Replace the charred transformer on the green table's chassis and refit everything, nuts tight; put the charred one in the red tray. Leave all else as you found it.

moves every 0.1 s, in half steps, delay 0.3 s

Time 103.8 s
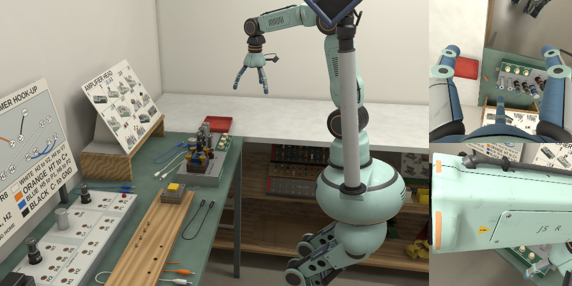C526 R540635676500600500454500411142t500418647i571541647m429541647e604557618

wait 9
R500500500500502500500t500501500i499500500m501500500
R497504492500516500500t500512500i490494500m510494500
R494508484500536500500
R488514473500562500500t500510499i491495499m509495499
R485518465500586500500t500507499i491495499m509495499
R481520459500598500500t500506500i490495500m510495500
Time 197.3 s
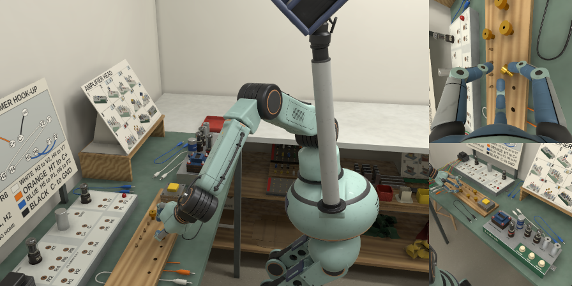C526 R459688499455571554545570445031t500477646i520512647m480512646e531598525

R491488511458500466500
R491490509461500465500
R490490508459500464500
R492492507468500473500
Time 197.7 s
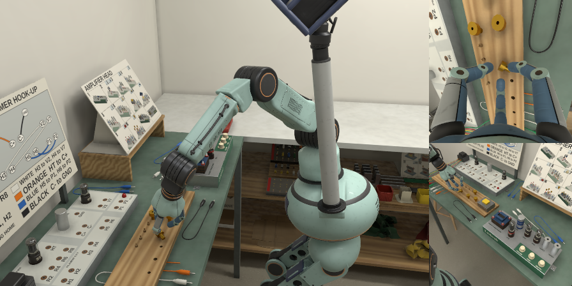C526 R458686500479594525560533427031t500477646i520512647m480512646e527589541

R496494505483500488500
R499496502
R499498502
hold
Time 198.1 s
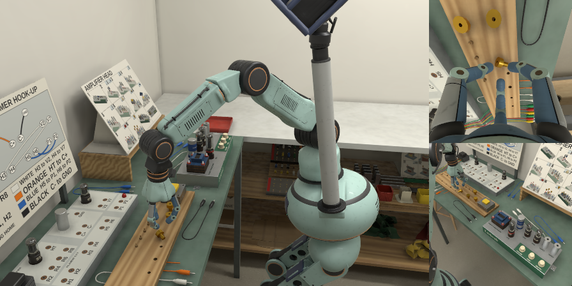C526 R456684501498600502564503423031t500477646i520512647m480512646e523589547

R497500501
hold
hold
hold
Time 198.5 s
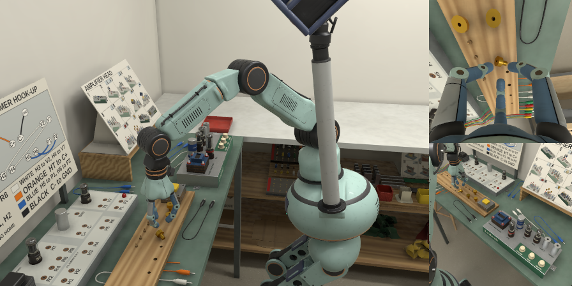C526 R456684501500600500564500423031t500477646i520512647m480512646e523589548

R497516501494496495500
R496532500489492491500
R496540498493494492500
R501538498
R503534499
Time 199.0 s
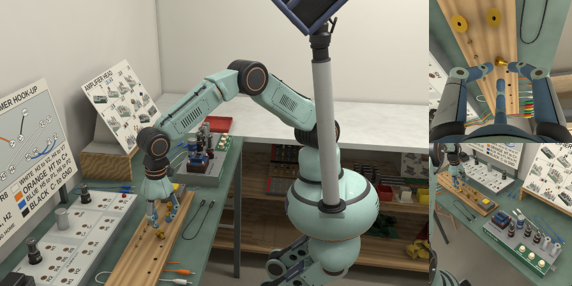C526 R456685501501600498565497424031t500477646i520512647m480512646e522590548

R501526498
R500514500
hold
R500500500
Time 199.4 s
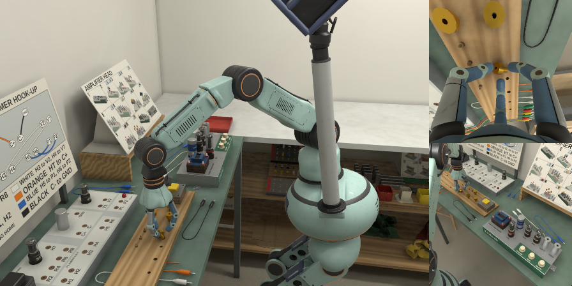C526 R456693501505600495567493426031t500477646i520512647m480512646e519594548

hold
Rt500504500i495497500m504497500
hold
Rt500504500m504497500
Rt500504500i495497500m504498500
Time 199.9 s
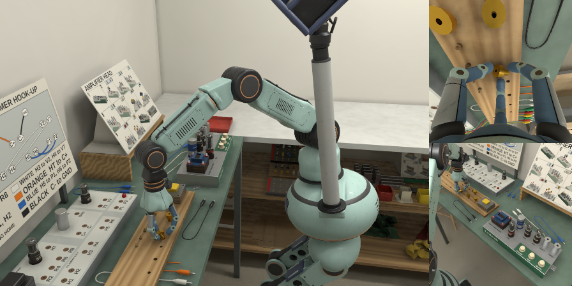C526 R456695501505600495567493426031t500477646i520512647m480512646e519594547

Rt500504500i495497500m504498500
Rt500504500i495497500m504498500
Rt500499500i499499499m504497500
Rt500502498i496497497m503498498
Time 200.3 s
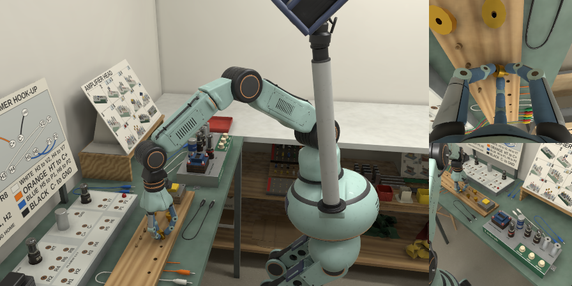C526 R456695501505600495567493426020t500482646i515509647m484509647e519594547

Rt500506497i492495495m506496496
Rt500511495i489494494m509495494
Rt500510496i491494495m508495495
R500502500i493494496
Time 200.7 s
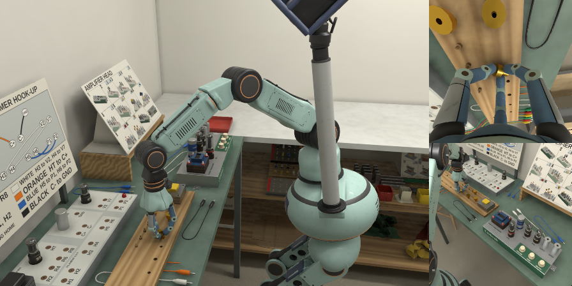C526 R456695501505600495567493426015t500482647i512507646m487507647e519594547

R500504500i493493496m506494496
hold
hold
Ri494492496
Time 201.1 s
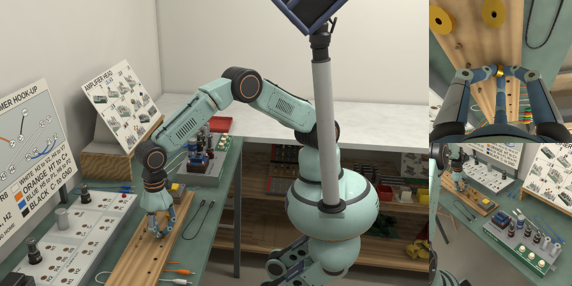C526 R456695501505600495567493426012t500484646i510507645m489507645e519594547

hold
hold
hold
Ri494492496m505493497
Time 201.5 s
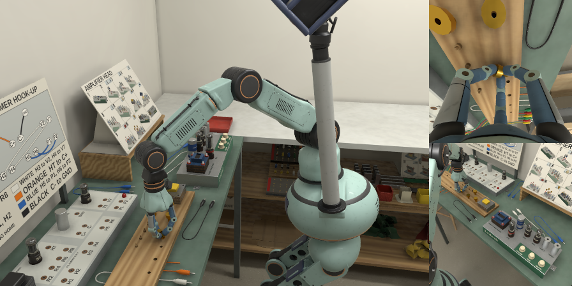C526 R456695501505600495567493426011t500484646i510507646m489507645e519595547

hold
R500496500
R500492500
R500484500
R500478500
R500474500i495492496
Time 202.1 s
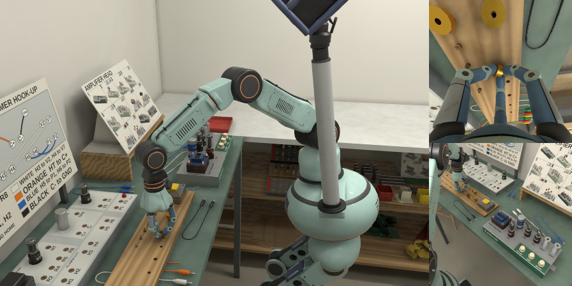C526 R456695501505600495567493426012t500484646i510506646m489506645e519594547

R500474500
R500478500505500504500
R502484501509500509500
R506490501517500512500i496492496m504494497
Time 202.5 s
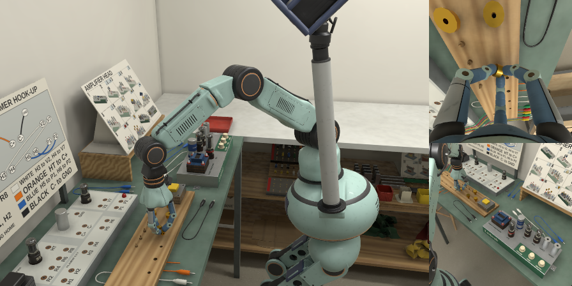C526 R456691501505600495567493426012t500484646i510506646m489506645e520593548

R508498501521500516500
R507502503525500522500
R507502503529500524500
R508502501529502524500
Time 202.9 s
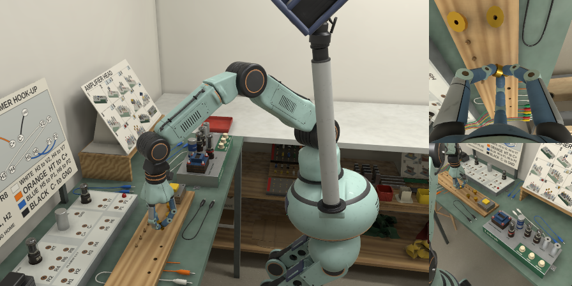C526 R456687501498600504567504426012t500483646i510506646m489506645e523590546

R508504501529502524500
R508506501530500527500
R507504503530500527500
R509504504530502527500t500510495i496492497m503494497
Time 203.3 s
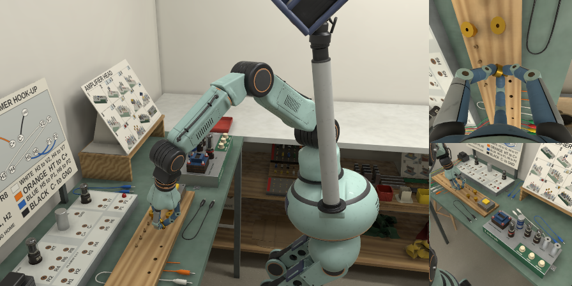C526 R457687503483596521564527428012t500483646i511506646m489506645e527589542

R509506504531502525500
R507506503531500525500
R507506503528500526500
R507506503528502526500
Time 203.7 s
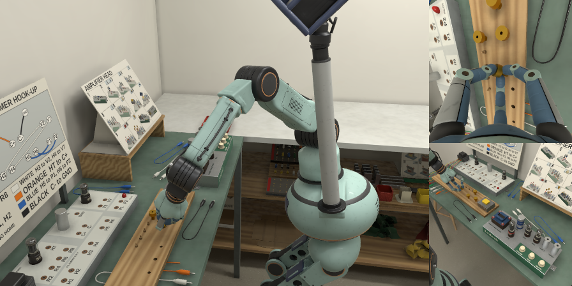C526 R458688504465584541555554437012t500483646i511506646m489506645e530591535

R507506503531502525500
R507506503531500525500
R507506503526500525500
R506504505523500521500t500511495m502493498
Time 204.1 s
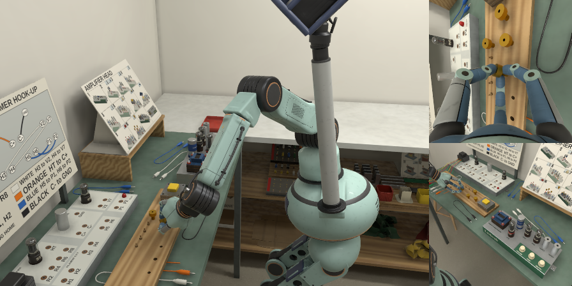C526 R460689505451566558543576450012t500483646i511506646m489506645e531596527

R505504504519500517500
R502502501511500509500
hold
hold
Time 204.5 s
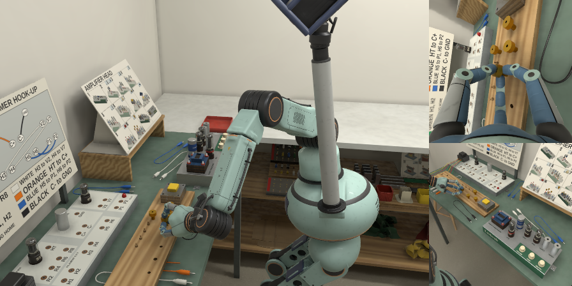C526 R461689506441541570527591468012t500483646i511506646m489506645e531606518

hold
hold
R500514500
R499526502
R499526502
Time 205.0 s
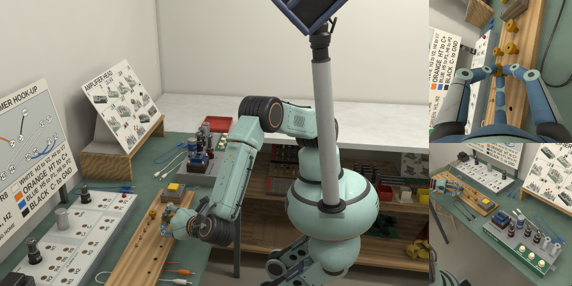C526 R461689506440537571524593471012t500483646i511506646m488506646e531607518

R500520500
R500514500
R500510500
R500506500
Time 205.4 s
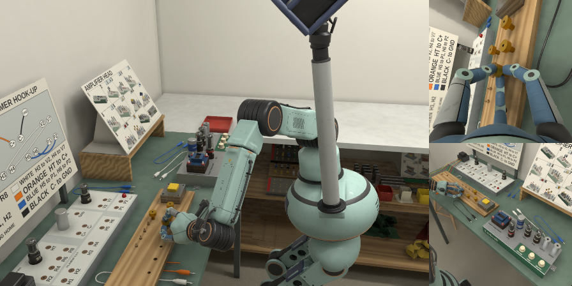C526 R461693507440537571524593472012t500483646i511506646m488506646e531610517

hold
hold
R500504500
hold
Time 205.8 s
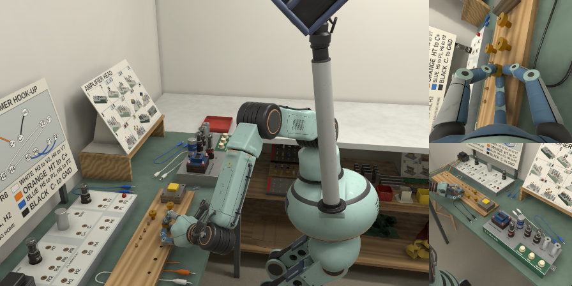C526 R461695507440537571524593472012t500483647i511505646m488505645e530611516

R500504500
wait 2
Rt500506498i498497499m501498499
Rt500501500i499500500m500501500
Rt500498500i502501500m498501500
Rt500497499i504502500m496502500
Rt500492499i511507500m490506501
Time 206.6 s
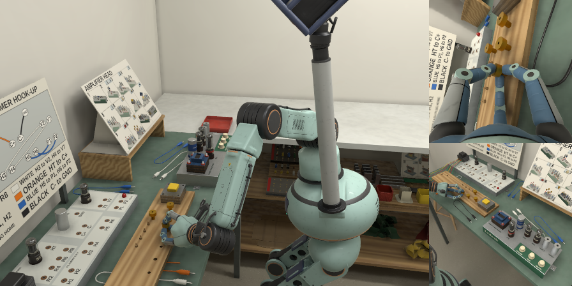C526 R461696507440537571524593472013t500481647i511505646m488505645e530611516

Rt500492499i513509500m489509501
Rt500496500i513510501m488510502
Rt500501500i510509501m490511502
Ri507508502m491511502
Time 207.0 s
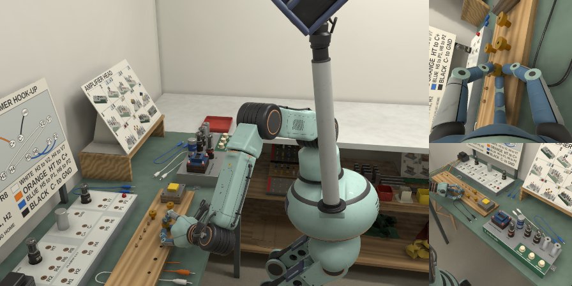C526 R461696507440537571524593472020t500477647i514505645m486505645e530611516

Ri505508502m493511502
Ri504508502m493511502
R500506500m494512502
R500502500i503508502
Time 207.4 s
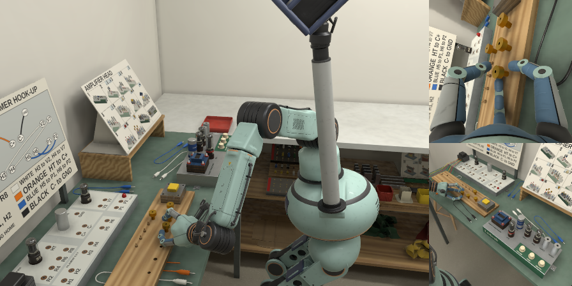C526 R461695507440537571524593471035t500474646i524511645m478509645e530611516

R500500500i503508503m495512503
Ri502507502m496511502
R501504498i501505502m497510502
Rm499509501
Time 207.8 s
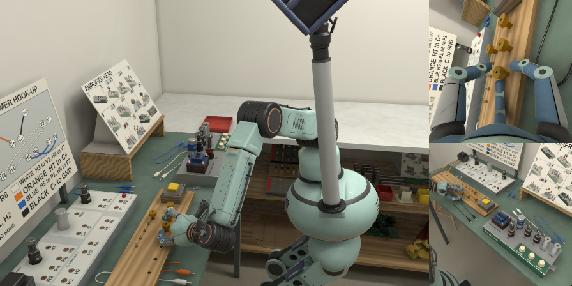C526 R461694507440537571524593471038t500474647i525514646m476512646e530610517

Ri500504501
Ri499503501m500507501
R502506496m501507501
R507506490i498502500
R511506485m502507500
R514504484i498502499m502506500
R516502483
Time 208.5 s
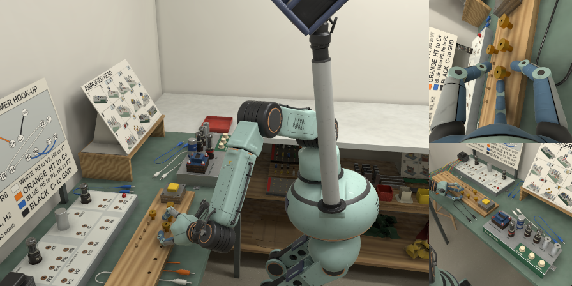C526 R461694506440537571524593471039t500474647i524515648m475514648e531610516

R518498480i499501500m502506500
R515480481i499500500
R513454486i500497500m501504500
R509444491m500497500
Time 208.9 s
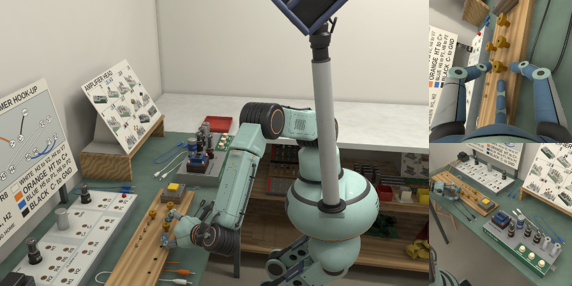C526 R464694503440537571524593471038t500474647i522516647m477515647e532611515

R505452494m499494499
R503472497500502500500
Rm500497499
R500498500
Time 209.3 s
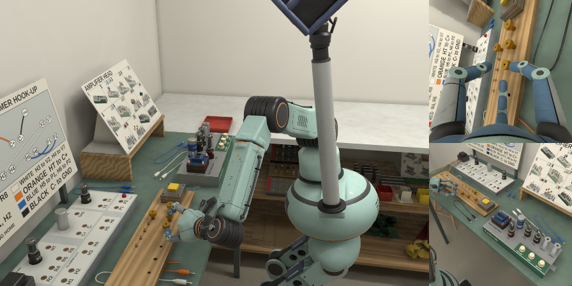C526 R466685500440538571524593471037t500474647i522514647m478517647e535606515

Rm500499500
hold
R500490500492500494500t500488500i511506499m489506500
R499472502477500483500t500487500i512506499m488507500
R502456525461508485500i510505500
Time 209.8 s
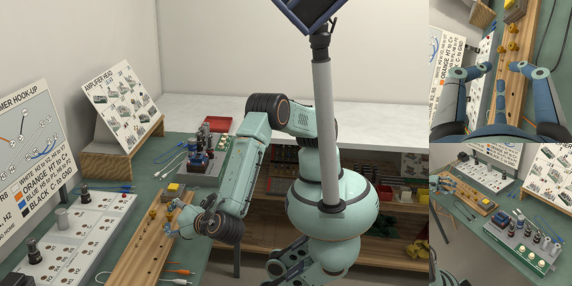C526 R467682500441538571524593471035t500474647i522513647m478513646e536604516

R504450559445522495500
R505460586436538506500
R508480604432550511500
R508492609432558511500
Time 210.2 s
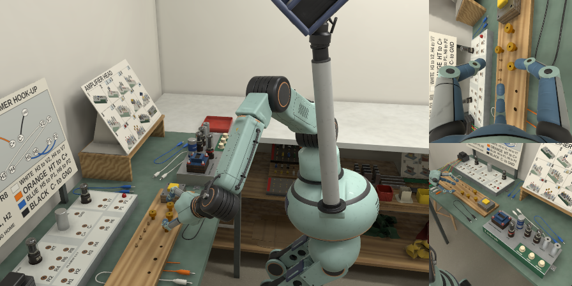C526 R467676503447557563529582451060t500462647i533519647m467519646e537594523

R509496612435564508500
R508496613439570503500
R506496613444572499500
R506498613448572494500
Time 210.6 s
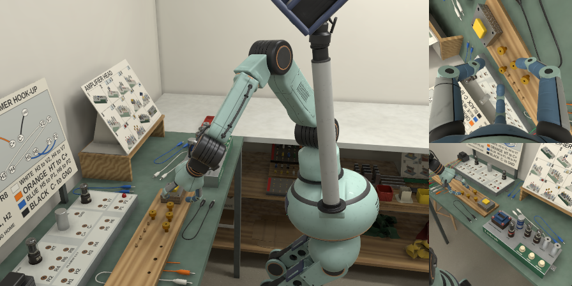C526 R469673525462581545495547412062t500461647i534519647m466520646e540574548

R506498613450574489500
R508498613454578486500
R506498613461580480500
R508500613469580482500
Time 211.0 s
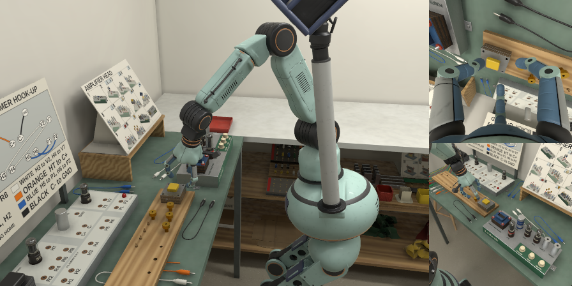C526 R471673550482596522446509416062t500461647i534519647m466520646e546565569

R508500609484578493500
R509500607496578498500
R510500605503578499500
R508502589503564499500
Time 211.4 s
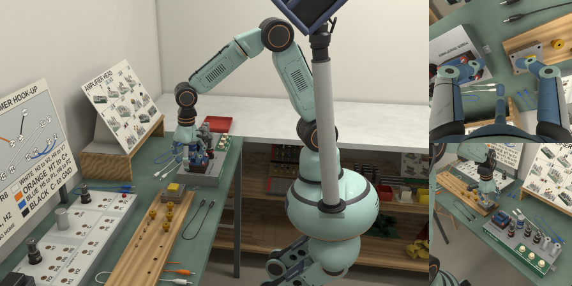C526 R474673574500600500408499460062t500461647i534519647m466520646e548564581

R506504564503546499500
R504504535503526499500
R501502512
R499500502500502500500
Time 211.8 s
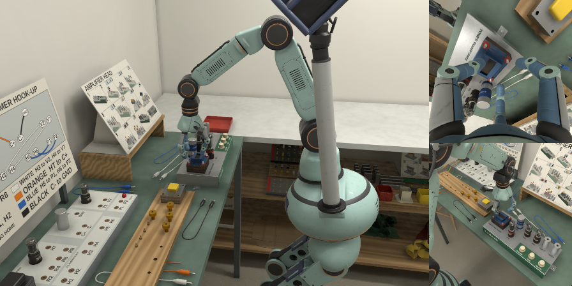C526 R476673595500600499401500512062t500461647i534519647m466520646e549563587

R500500500500500500500
hold
Rt500491501i498499501m502499501
hold
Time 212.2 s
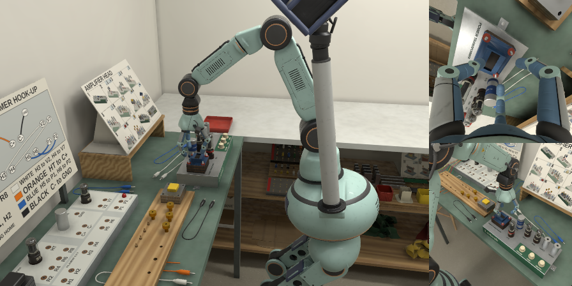C526 R476673598500600500402500520062t500461647i534519647m466520646e549563588

Rt500491501i498499501
Rt500492500i497498501m502499501
Rt500493499i496498500m503498501
Rt500494499i496498500
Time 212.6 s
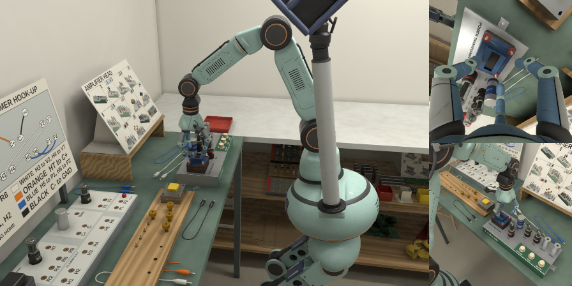C526 R476673598500600500402500520065t500453648i532518648m467519647e549563588

Ri495498499m504498500
Ri496498500m504497500
Ri496497500m504497500
Ri496497500m504497500
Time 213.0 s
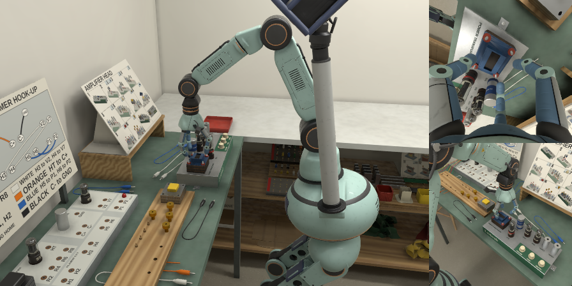C526 R476673598500600500402500520066t500445647i528516648m470517648e549563588

Ri496497499m505498499
Ri495497499m505498499
Ri495498499m505498499
Rm504497499
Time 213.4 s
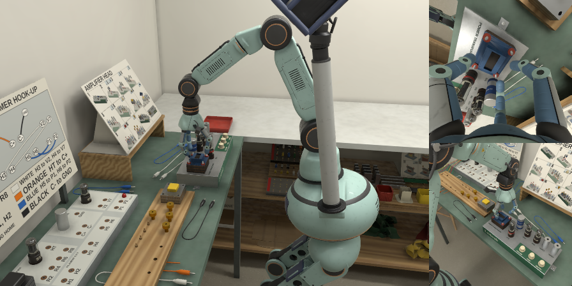C526 R476673598500600500402500519059t500444647i524513648m475514648e549563588

Rm503498500
Ri499499500m502498500
hold
hold
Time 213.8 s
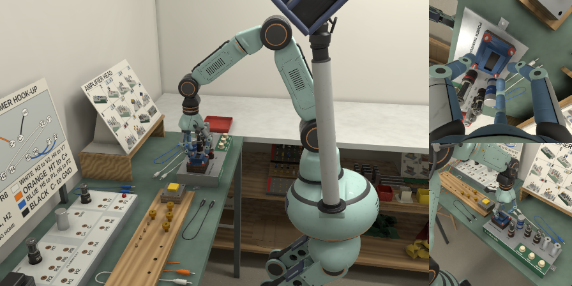C526 R476673598500600500402500519051t500444647i518511647m480511647e549563588

R498514499
R499526497
R501530498
R500524500
R500514500
